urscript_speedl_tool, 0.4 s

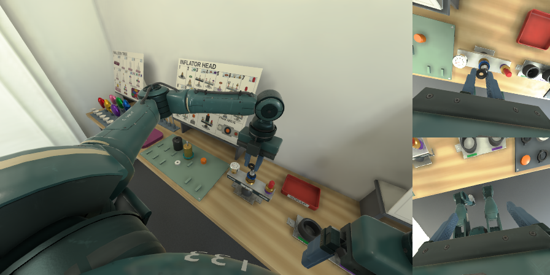R 209 282 22, 0 100 0, 79 0 -61, 110. L 151 344 310, 1 100 0, 79 -1 -62, 23. Base. Camera 497, 0 60 80, 100 0 0

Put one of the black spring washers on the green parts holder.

speedl(in_tool([0.000, 0.000, 0.000, 0.00, 0.00, 0.00]), a=5) # right
rq_move(0) # right
speedl(in_tool([-0.032, -0.202, 0.008, 0.00, 0.00, 0.00]), a=5) # left
rq_move(255) # left
set_base([0.000, 0.000, 0.000])
